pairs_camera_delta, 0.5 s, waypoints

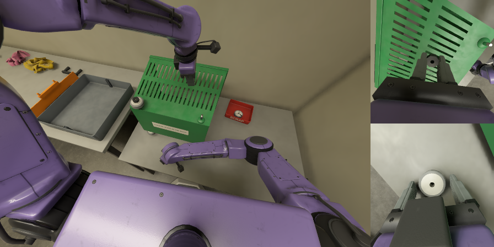R -106 190 731, -25 29 92, 64 -66 39, 78. L 25 -180 506, 16 27 95, -7 96 -26, 26. Base. Head 9 60. Camera 745, 0 -51 -86

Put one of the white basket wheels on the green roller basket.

R: position x=+0 y=-4 z=-7 rotation rx=+0.0 ry=+0.0 rz=+0.1 grip=-29 | L: position x=+0 y=+0 z=+0 grip=-26 | base forward=+0 left=+0 turn_left=+0.0
